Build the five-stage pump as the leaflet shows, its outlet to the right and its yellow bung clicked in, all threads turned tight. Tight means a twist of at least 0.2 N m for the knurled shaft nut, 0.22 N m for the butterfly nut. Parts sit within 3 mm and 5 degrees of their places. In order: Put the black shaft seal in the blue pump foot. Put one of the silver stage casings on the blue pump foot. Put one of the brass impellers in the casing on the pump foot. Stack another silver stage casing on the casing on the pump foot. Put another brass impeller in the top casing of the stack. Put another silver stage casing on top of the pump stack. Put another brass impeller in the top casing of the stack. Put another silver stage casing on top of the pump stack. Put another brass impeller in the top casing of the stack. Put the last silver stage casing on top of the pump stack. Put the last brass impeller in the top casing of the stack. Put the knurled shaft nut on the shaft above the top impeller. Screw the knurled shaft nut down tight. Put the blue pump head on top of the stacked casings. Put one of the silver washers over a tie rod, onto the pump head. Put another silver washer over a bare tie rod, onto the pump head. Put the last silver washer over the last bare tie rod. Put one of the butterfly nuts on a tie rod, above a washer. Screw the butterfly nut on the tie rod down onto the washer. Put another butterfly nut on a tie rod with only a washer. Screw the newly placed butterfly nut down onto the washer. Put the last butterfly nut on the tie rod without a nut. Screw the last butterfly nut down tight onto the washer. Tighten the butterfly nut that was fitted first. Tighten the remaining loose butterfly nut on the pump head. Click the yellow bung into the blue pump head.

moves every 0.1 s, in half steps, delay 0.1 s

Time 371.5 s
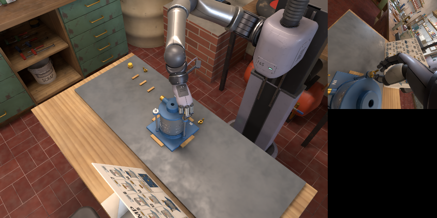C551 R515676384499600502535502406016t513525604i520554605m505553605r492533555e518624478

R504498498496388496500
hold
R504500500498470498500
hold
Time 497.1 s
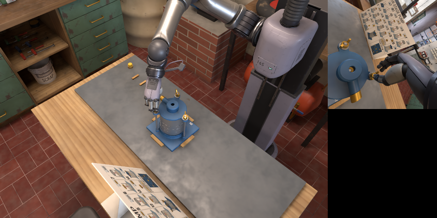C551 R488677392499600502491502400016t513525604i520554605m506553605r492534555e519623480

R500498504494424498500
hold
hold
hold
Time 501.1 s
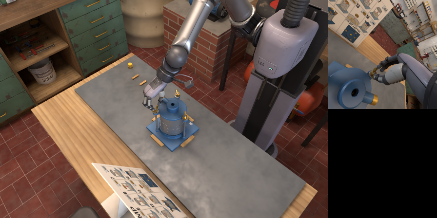C551 R488677393501600502424502435016t512525605i520554605m505554605r492534555e536600468

R492494502498362500500
R490496508498362500500
R492496508498358498500
R496498508496380498500
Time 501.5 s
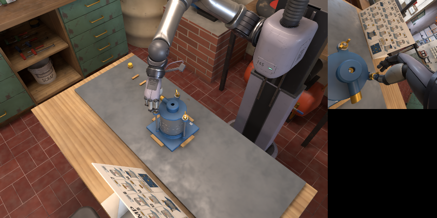C551 R488677392499600502480502402016t512525605i520554605m505554605r492534555e522617480

R500498504494420496500
hold
hold
R504498500500496500500
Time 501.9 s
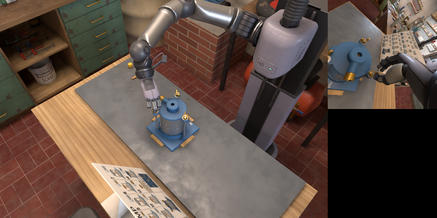C551 R487677393500600500531500405016t512525605i520554605m505554605r492534555e516629477

hold
hold
R502510500
R502526500
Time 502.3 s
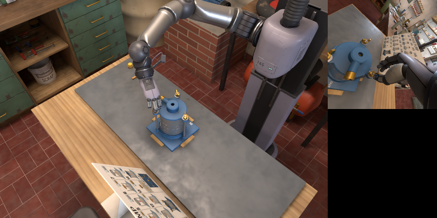C551 R487677393500600500533500406016t512525605i520554605m505554605r492534555e516629476

R502532500500530502500
R502524500502574502500e512470540
R502508500500612502500
R506500500498628500500
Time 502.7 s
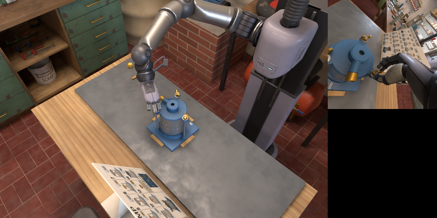C551 R487681393499600501520501402017t512525605i520554605m505555606r492534555e517628478

R506498500496632500500m500497499
R506498500496632500500t501501499m500496499
R504498504498634502500
R502496506498640502500t505502499m500495498
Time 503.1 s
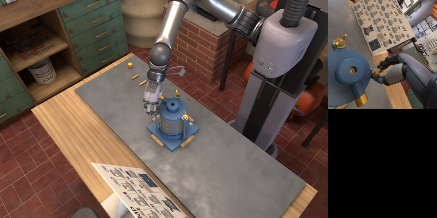C551 R487682392501600501453501412019t509523605i520554605m505557606r492534555e526610476

R496490506498648506500t505502500m500495499e655440324
R494488504498652506500t504502500m500496499e630488338
R494490502500654506500e594524358
R500494500500654506500e558552378
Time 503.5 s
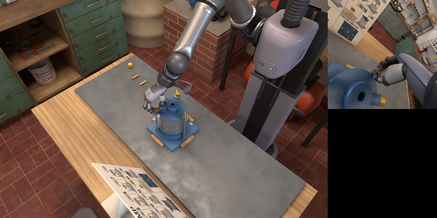C551 R488682393502600500405502470016t514525604i520554605m506554606r492534555e549597450

R504496498500652504500m499497498e516572402
R506498498500652502500e480588420
R506498498500650502500m499498499
R506498498500640500500t501503500
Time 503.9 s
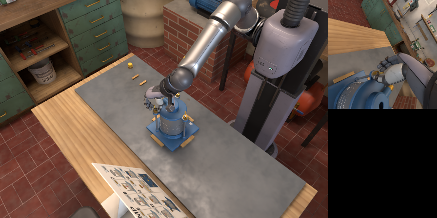C551 R487681393500600500414500550016t513524604i520554605m505552605r492534555e555606433

R506500498500628500500m500499500
R506494498500606500500
R506478500502570500500t500502500m500499499
R506468500t500501500
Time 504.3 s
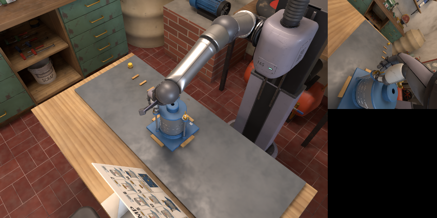C551 R487681393499600500474500597015t513526605i520554605m505554605r492534555e544628425

hold
R506482502500504500500t500499500
Rm500500501
Rt499498500
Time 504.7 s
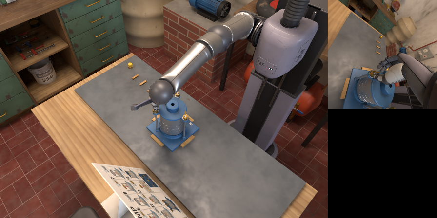C551 R488677393499600500484499599014t513527605i520554605m505552604r492534555e543630425

Rm500501501
hold
R502498500500488500500m500501500
R502498500500456500500
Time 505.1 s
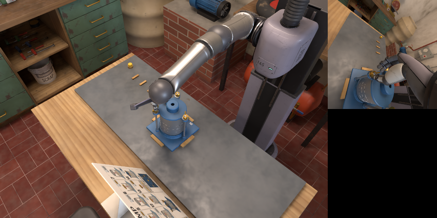C551 R487677393500600500484500599016t513525605i520554605m505553605r492534555e543630425

R502498500500422500500e550402520
R504496502500394500500
R506496502500376500500
R506496502500366500500
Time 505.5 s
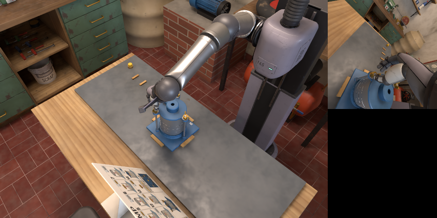C551 R487677393500600500454500589016t512525605i520554605m505554605r492534555e549618427

R506498502500360500500e534400576
R506498502500360500500
R508498502500358500500
R508498502500358500500e460450616
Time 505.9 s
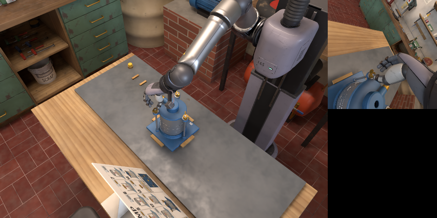C551 R487677393500600500406500534016t512525605i520554605m505554605r492534555e555602437

R508500500498358500500
R508500500498358498500
R508500500498358498500
R504498500498360500500
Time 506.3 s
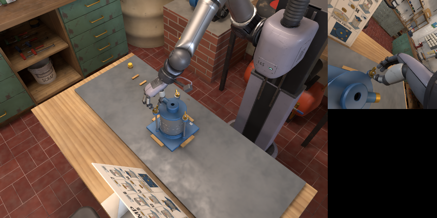C551 R488677393501600501409501459016t512525605i520554605m505554605r492534555e547596457

R500498502498360500500
R496496504496362500500
R494496508498360500500
R494496508498360500500
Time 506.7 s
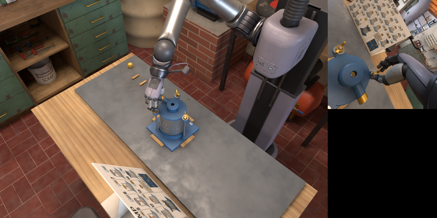C551 R489677393500600502463502407016t512525605i520554605m505554605r492534555e525612480

R496498508498358498500
R500500504496358498500
R504500502496360496500
R506500500496392496500
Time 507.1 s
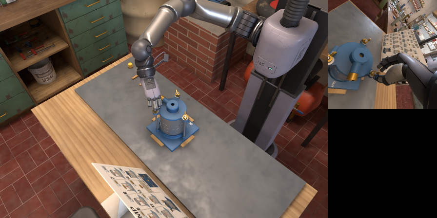C551 R488677394499600502537502407016t512525605i520554605m505554605r492534555e516629476

R506498498496434498500
R506498500498470500500
hold
hold
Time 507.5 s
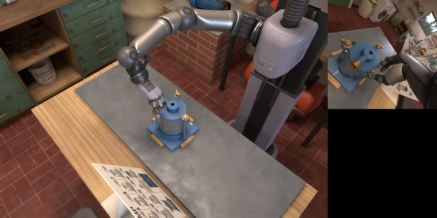C551 R488677394500600499575499434016t512525605i520554605m505554605r492534555e516634463

hold
hold
hold
hold
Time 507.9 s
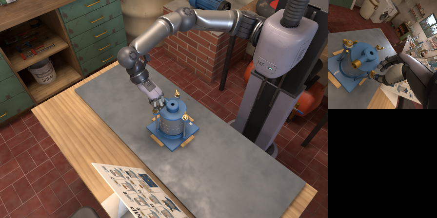C551 R488677394500600500576500435016t512525605i520554605m505554605r492534555e516634463

Re496508500
Re494516502
Re492526504
Re492528504
Re492534504
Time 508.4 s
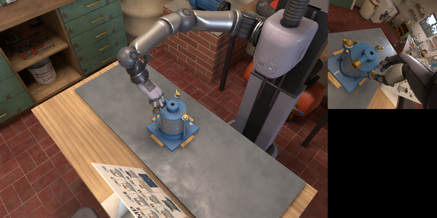C551 R488677394500600500576500435016t512525605i520554605m505554605r492534555e516636463

Re492532500
R502498500
hold
hold
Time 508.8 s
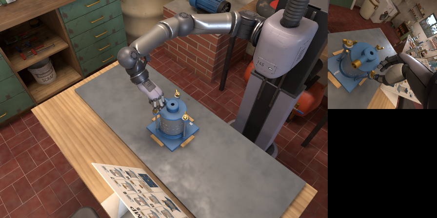C551 R488677394500600500576500435016t512525605i520554605m505554605r492534555e515641464

hold
hold
R504508500500498500500
R504518500502496500500e498516494
R504526500
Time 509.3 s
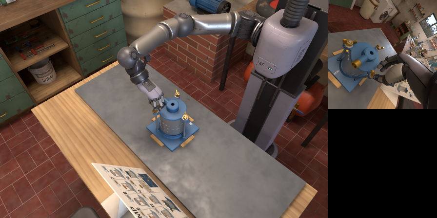C551 R488677394500600500576500435016t512525605i520554605m505554605r492534555e515641464

R504528498502496500500
R504520500500496500500
hold
R504502500
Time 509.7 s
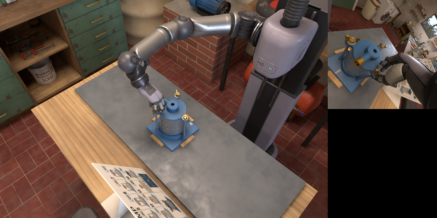C551 R488681394500600501577500437016t512525605i520554605m505554605r492534555e515644463

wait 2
Rt500502500i500499500m500499500
Rt501513496i499494498m500494497r500500499
Rt500504500i500497500m500497500r500500501
Rt501511497i499496499m500496499r500500499
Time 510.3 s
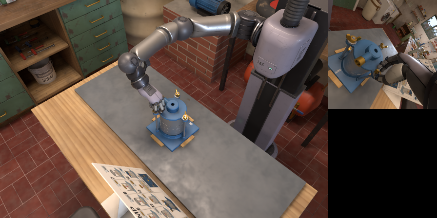C551 R488682394500600500578500437010t513528604i519551604m505551604r492534555e515644463

Rt503525489i499490496m500489495r500500498
Rt504529485i498488495m499487493
R504500498500520500500t502523489i499492497m499489494r500500498
R506502496500554500500t502522489i499493497m499488494r500500498
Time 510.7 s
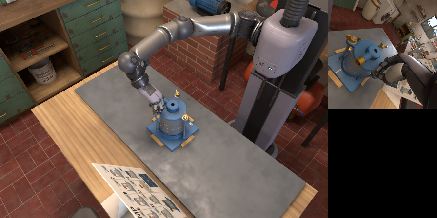C551 R488681394500600500578500437001t514534603i519545603m505550604r492534553e515644463

R506502494500586500500t502523488i499493497r500500498
R506502494500606500500t502521489m500489495r500500498
R506502494500614500500t502517492i499497499m500491496r500500498e500484600
R504502492498618500500t502514494i500499500m501492497r500500498
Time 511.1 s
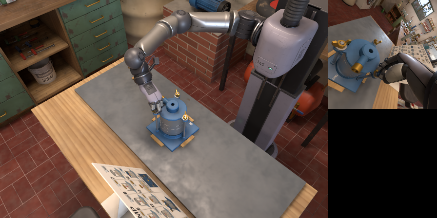C551 R488681394499600501550501414000t513534603i519543602m504550604r492534551e513642474

R504502492498618500500t501512495i500499500m501493498r500500498
R504502492496618500500t501510496i500499500m500494498r500501498
R504504492496618500500t501509497i500501500m500495498e510462520
R502504492496618500500t502505499i500502501m500496499r500501499e510460500
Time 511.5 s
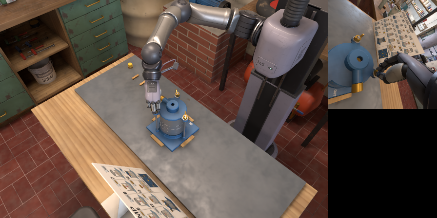C551 R489681393500600502481502402001t512534603i519544603m505550604r492534548e515636486

R500504492498618500500t502501500i501504501m500498500r500501500e508462478
R500504494498620500500e508462458
R500504494500620502500r500500501
R498504494500620502500
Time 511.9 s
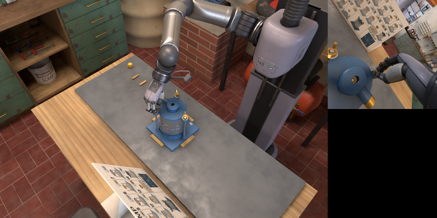C551 R488681392501600501426501432003t511533603i519548604m505550605r492535548e516630481

R498504496500620504500r500500502e514472412
R496504496500620504500r500500502
R496504498500620502500
R496504498500620502500e522500396
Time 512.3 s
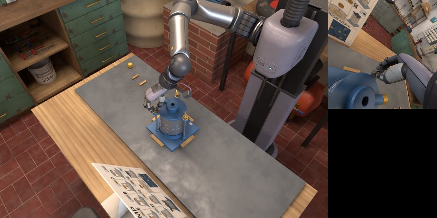C551 R488681392501600500402501482004t510533603i520548604m505550605r492535550e518626471

R498504498502620502500t504504499i500499500m500497499
R498504498502620502500
R500504500502600502500t505506499i500498500m500495498
R502504500502566502500t507507499m499494498r500500499
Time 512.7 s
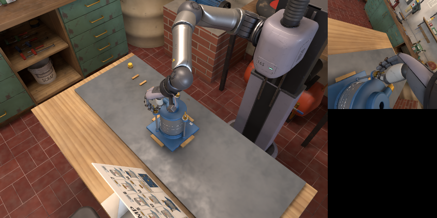C551 R487681392500600500414500551004t506533603i520547604m506551605r492535551e523627452

Rt508508498i499498499
Rr500500498
Rt508504499i499500500m499494498
Rt508502500i500502501m499495498r500501498
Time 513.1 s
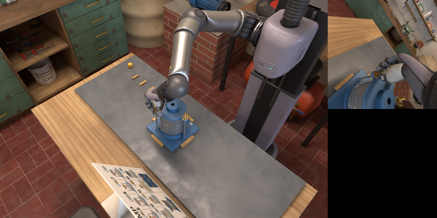C551 R486681392500600500426500567002t505534603i519545603m506552606r492535549e524628449

Rt508501500i501503501m499496498
Rt508500501m499497499r500500501
Rt508496501i501504500m499499499r500499503
Rt508492502i500505501m499501500r500498506
Rt508491502i500506501m499502500r500498506
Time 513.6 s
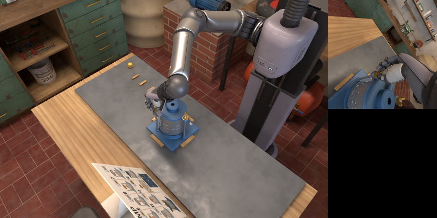C551 R486681392500600500427499568004t505533602i520549604m507552605r492535549e524628449

Rt509490503i500504501m499502500
Rt510490503
R506498494t511489503m498500500
R504488494t512488503m498499499
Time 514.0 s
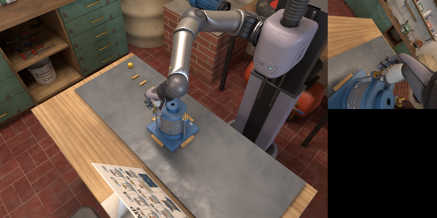C551 R486681393500600501427499568011t507531603i520554605m506556606r492533555e524628449

R504478492t512487503e510482496
R504470490t512487502m500497499e514476494
R504472488t512487502m500497499e514478494
R502482492
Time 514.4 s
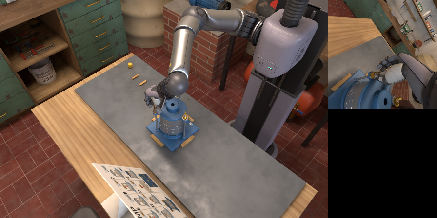C551 R487679393500600501427499568016t512526604i520554605m504555605r492533555e525626449

Rt497502500m501500500
Rt493507499
Rt493507499
R504498500
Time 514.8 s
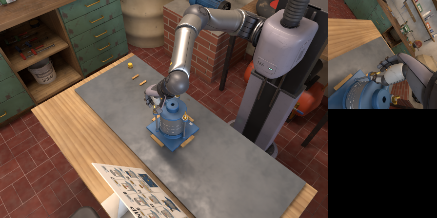C551 R487677392500600501427499568021t517520605i520554605m505554605r492533555e526624448

Rt498502500
Rt499501500
hold
hold
R506494498500456500500
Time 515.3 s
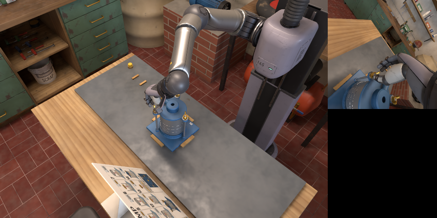C551 R487677392500600501427499568017t513524605i520554605m506554605r492533555e526624448

R510492498500410500500
R520488498498370500500e472468614
R530488498498354500500e468484628
R540488494498350500500e470502628
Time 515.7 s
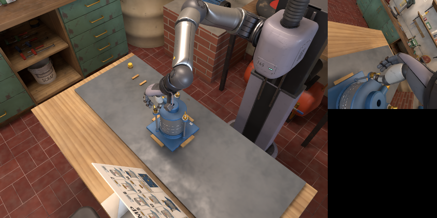C551 R488676392500600500404500529017t513524605i520554605m506554605r492533555e522620462

R546490490500350500500e474518620
R554492488500350500500e478530608
R556492486498348500500e480540592
R560494486498348500500e482546572
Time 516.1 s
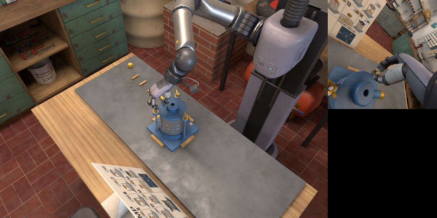C551 R494675391500600501409501458017t513524605i520554605m506554605r492533555e519622476

R558496486498348500500e482552548
R558498486498350500500e482554520
R556500486496350500500e480558490
R554502486496350498500e482554466
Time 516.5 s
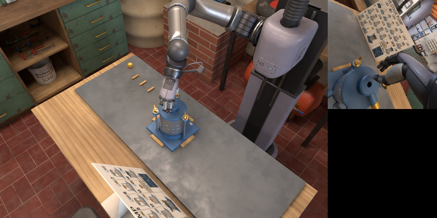C551 R504675389500600502479501402017t513524605i520554605m506554605r492533555e516631484

R550504486496348498500e484550434
R546504486498346496500e492544410
R542506488498346496500e500536388
R534508490498346498500e512530372
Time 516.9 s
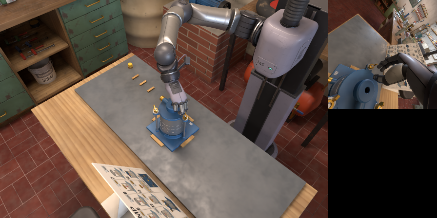C551 R510675387499600501548501412017t513524605i520554605m506554605r492533555e514637477

R526508494498354498500
R518504496498392498500
hold
hold
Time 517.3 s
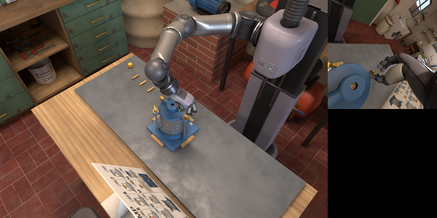C551 R514677386500600500596500471017t513524605i520554605m506554605r492533555e516640458

hold
hold
hold
hold
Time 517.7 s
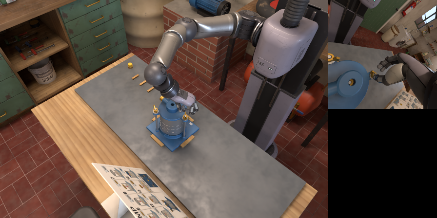C551 R515677386501600500598499482017t513524605i520554605m506554605r492533555e517641455

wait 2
R502510500500498500500
R504520500500494500500
R504528498
R504528498500492502500
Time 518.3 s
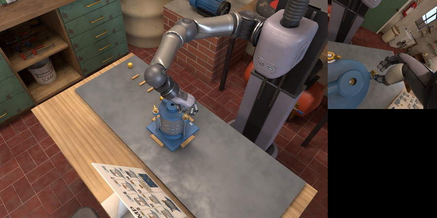C551 R515679386501600500599499484017t513524605i520554605m506554605r492533555e517642455

R504520498
R504512500
hold
hold
